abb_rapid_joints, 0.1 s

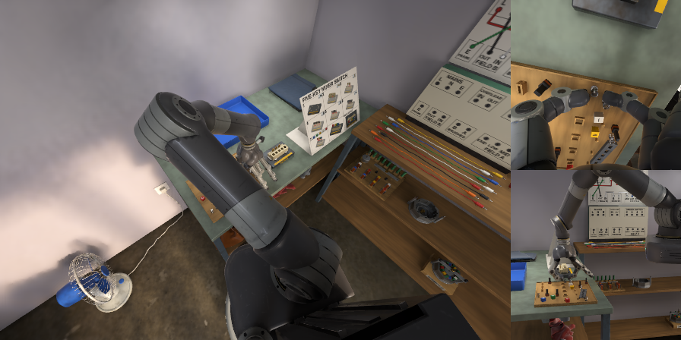R joints -41 55 -53 113 46 56 88, 550 -16 25, -4 -2 -100, -87 -50 4, 18, tips 0 -22 157, 30 125 157, 0 20 160, -30 125 157. Torso joints 771. Camera 20 134 830, 54 -18 -82, -31 -95 0
MoveAbsJ [-41.3,55.1,-53.1,113.2,45.6,55.6,87.8], vmax, fine, tool0;
g_MoveTo 18.2;
Set_thumb [0.0,-21.9,157.3];
Set_index [30.3,124.7,156.7];
Set_middle [0.0,19.6,159.7];
Set_ring [-30.3,124.8,156.9];
Set_torso [770.5];

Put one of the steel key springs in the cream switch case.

g_MoveTo 10.8;
Set_thumb [0.0,-17.4,157.4];
Set_index [30.3,124.2,157.3];
Set_middle [0.0,15.6,159.7];
Set_ring [-30.3,125.2,157.1];
